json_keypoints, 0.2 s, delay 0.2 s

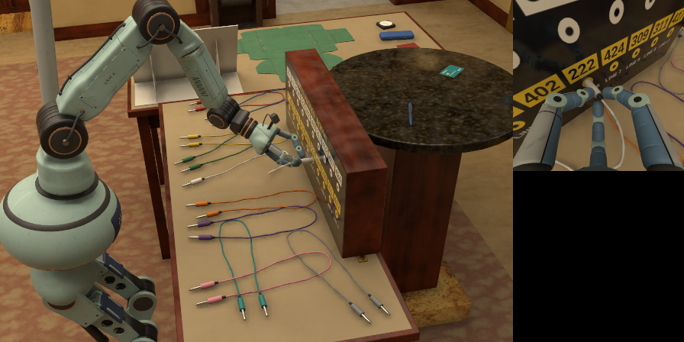R 595 -19 105, 76 -46 -46, -65 -53 -54, 15, tips 0 -15 147, 13 7 147, -13 7 147. Base. Camera 280 -1403 1085, 11 80 -58, 98 -17 -4
{"arm": {"points": [504.0, 36.6, 159.8, 606.3, -9.7, 114.1, 583.6, -28.3, 95.3], "thumb": [0.0, -15.4, 146.8], "index": [13.5, 7.4, 146.7], "middle": [-13.4, 7.4, 146.9]}, "base": [0.0, 0.0, 0.000]}

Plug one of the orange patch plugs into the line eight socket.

{"arm": {"points": [486.3, 50.9, 173.3, 585.0, -1.7, 126.2, 559.9, -18.6, 106.5], "thumb": [0.0, -15.5, 146.9], "index": [13.6, 8.1, 146.9], "middle": [-14.4, 8.1, 146.1]}}
